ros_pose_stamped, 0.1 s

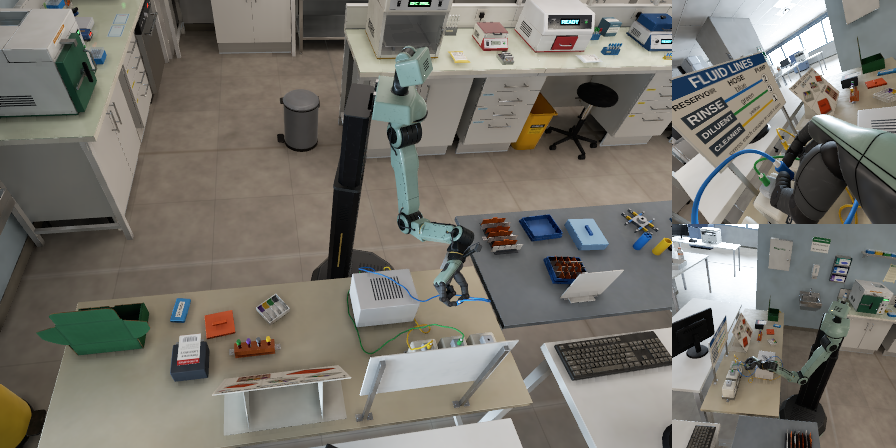R 354 -600 250, 46 -73 -50, -86 -51 -4, 1, tips 23 41 128, 24 69 131, 8 54 76, -13 52 68. Base. Camera -34 -1465 1571, -6 66 -75, 99 16 6
pose: {position: {x: 0.3541, y: -0.5996, z: 0.2500}, orientation: {x: 0.749, y: -0.435, z: 0.442, w: 0.233}}
gripper: {position: 0.0011}
thumb: {thumb_x: 0.0230, thumb_y: 0.0412, thumb_z: 0.1278}
index: {index_x: 0.0243, index_y: 0.0691, index_z: 0.1306}
middle: {middle_x: 0.0083, middle_y: 0.0537, middle_z: 0.0759}
ring: {ring_x: -0.0134, ring_y: 0.0519, ring_z: 0.0677}
base: {forward: 0.0000, left: 0.0000, turn_left: 0.000}

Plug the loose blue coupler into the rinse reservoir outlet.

pose: {position: {x: 0.3867, y: -0.6132, z: 0.2316}, orientation: {x: 0.712, y: -0.444, z: 0.470, w: 0.273}}
gripper: {position: 0.0001}
thumb: {thumb_x: 0.0261, thumb_y: 0.0574, thumb_z: 0.1205}
index: {index_x: 0.0276, index_y: 0.0513, index_z: 0.1194}
middle: {middle_x: 0.0083, middle_y: 0.0538, middle_z: 0.0758}
ring: {ring_x: -0.0134, ring_y: 0.0520, ring_z: 0.0677}
base: {forward: 0.0002, left: 0.0000, turn_left: 0.001}
